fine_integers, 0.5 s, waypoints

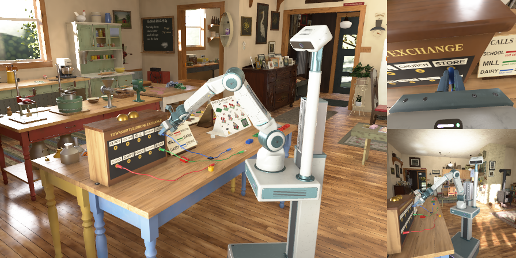R 651 -235 208, 58 -48 -66, -64 -77 0, 12. Base. Camera 515 1579 746, -3 -96 -27, -100 3 -1
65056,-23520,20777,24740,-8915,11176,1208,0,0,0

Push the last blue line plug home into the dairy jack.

64382,-23091,21358,24737,-8920,11174,2808,10,0,3
